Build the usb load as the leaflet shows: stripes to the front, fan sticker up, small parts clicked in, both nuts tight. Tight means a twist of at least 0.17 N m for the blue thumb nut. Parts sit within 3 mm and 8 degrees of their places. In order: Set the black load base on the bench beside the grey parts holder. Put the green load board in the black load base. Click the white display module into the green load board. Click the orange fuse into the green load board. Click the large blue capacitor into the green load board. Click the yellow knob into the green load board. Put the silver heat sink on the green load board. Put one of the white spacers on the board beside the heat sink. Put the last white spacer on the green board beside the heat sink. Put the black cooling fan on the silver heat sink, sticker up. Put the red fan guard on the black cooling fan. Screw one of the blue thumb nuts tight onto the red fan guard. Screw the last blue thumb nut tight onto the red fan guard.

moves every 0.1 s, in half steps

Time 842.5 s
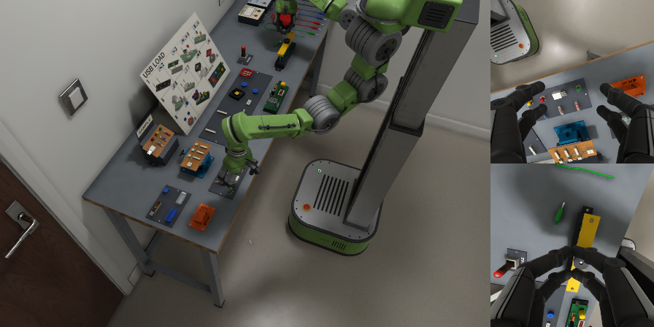C555 R544753617500600500599500484000t518493646i518506646m482505646r482492646e605708574 L495758418499600502434501425076t518546647i518454647m482455647r482546647e560718453

L559508403496478495500
L565506406496480495500
L570506411496482495500
L576508417496482495500
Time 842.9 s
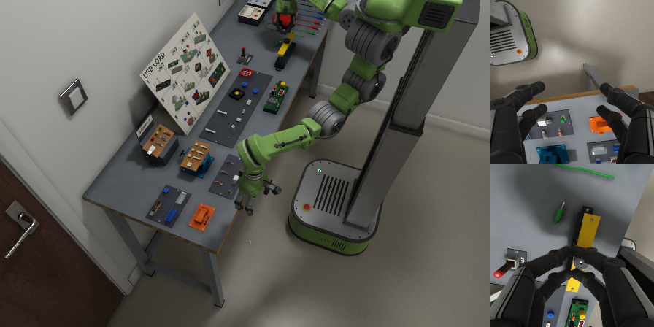C555 R544753617500600500599500484000t518493646i518506646m482505646r482492646e605708574 L508759398501600500445501417076t518546647i518454647m482455647r482546647e563718447

L581508420496482495500
L587508423496482495500
L586506425496484495500
L584508428496484495500
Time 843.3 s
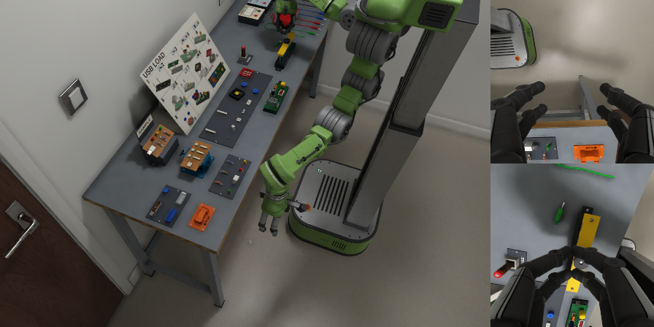C555 R544753617500600500599500484000t518493646i518506646m482505646r482492646e605708574 L525761382504600498455500410076t518546647i518454647m482455647r482546647e568718443

L574506437498484496500
L555504453498488496500
L535500472
L516500489498498499500
